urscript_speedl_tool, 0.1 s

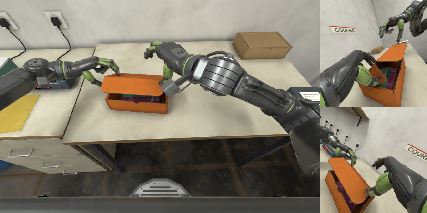R -15 303 357, -40 83 39, -42 -55 73, 78, tips 15 0 124, 24 93 125, 6 93 125, -10 40 66, -21 39 60. L -183 387 397, 70 72 -1, -63 61 -48, 50, tips 15 -15 125, 24 -80 125, 6 -79 126, -10 -40 66, -21 -39 60. Base. Head 0 55. Camera 515, 0 82 57, 100 0 0

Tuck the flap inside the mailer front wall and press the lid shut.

speedl(in_tool([0.197, 0.087, 0.059, 0.26, -0.31, -0.18]), a=5) # right
rq_move(49) # right
set_thumb([0.000, 0.000, 0.000]) # right
set_index([0.000, 0.000, 0.000]) # right
set_middle([0.000, 0.000, 0.000]) # right
set_ring([0.000, 0.000, 0.000]) # right
set_little([0.000, 0.000, 0.000]) # right
speedl(in_tool([0.000, 0.000, 0.000, 0.00, 0.00, 0.00]), a=5) # left
rq_move(129) # left
set_thumb([0.000, 0.000, 0.000]) # left
set_index([0.000, 0.000, 0.000]) # left
set_middle([0.000, 0.000, 0.000]) # left
set_ring([0.000, 0.000, 0.000]) # left
set_little([0.000, 0.000, 0.000]) # left
set_base([0.000, 0.000, 0.00])
set_head([0.00, 0.00])
